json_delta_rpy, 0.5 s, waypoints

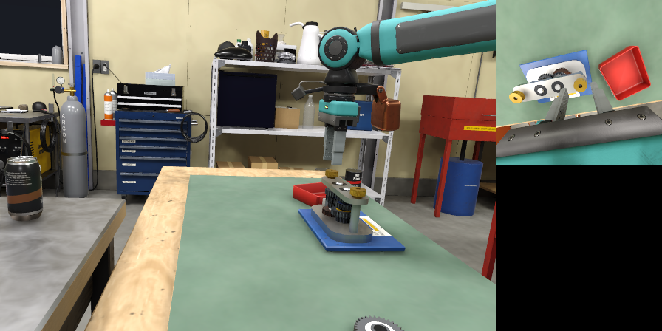R 419 -593 954, 0 0 -100, -32 -95 0, 43. Camera 951 54 1098, -44 -87 -21, -90 44 5

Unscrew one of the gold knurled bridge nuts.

{"arm": {"position": {"x": -4.2, "y": -0.4, "z": -30.1}, "rotation": {"roll": -0.2, "pitch": 0.1, "yaw": -1.0}}}
